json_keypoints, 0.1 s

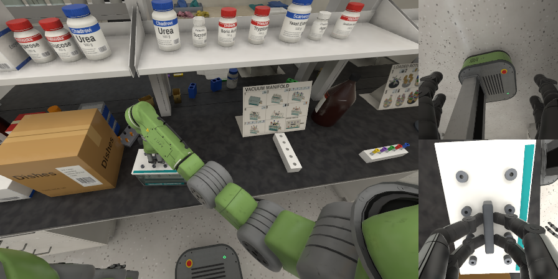R 515 156 1073, 0 0 -100, -99 13 0, 7, tips 18 -11 145, 18 12 146, -18 13 145, -18 -10 145. L 98 436 694, -7 -28 -96, 97 -26 0, 126, tips 18 74 147, 18 -74 147, -18 -74 147, -18 74 147. Base. Head -8 51. Camera 108 -7 1682, 62 -9 -78, -14 -99 0
{"right": {"points": [515.6, 155.3, 1193.4, 528.8, 154.0, 1073.4, 502.1, 157.6, 1073.4], "thumb": [18.2, -11.0, 145.4], "index": [18.4, 11.9, 145.6], "middle": [-18.4, 12.6, 145.4], "ring": [-18.4, -10.5, 145.3]}, "left": {"points": [106.8, 470.6, 808.3, 168.5, 417.6, 693.8, 27.3, 455.3, 693.4], "thumb": [18.4, 74.0, 146.6], "index": [18.4, -74.1, 146.5], "middle": [-18.4, -74.1, 146.5], "ring": [-18.4, 74.0, 146.6]}, "base": [0.0, 0.0, 0.000], "head": [-0.141, 0.898]}

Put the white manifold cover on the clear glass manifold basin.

{"right": {"points": [515.6, 155.2, 1191.2, 525.5, 154.3, 1071.2, 505.7, 156.9, 1071.2], "thumb": [18.3, 19.0, 127.0], "index": [18.4, -31.1, 114.6], "middle": [-18.4, -28.2, 116.8], "ring": [-18.4, 29.9, 115.7]}, "left": {"points": [106.6, 470.5, 808.4, 168.4, 417.5, 693.8, 27.2, 455.2, 693.5], "ring": [-18.4, 74.1, 146.5]}}
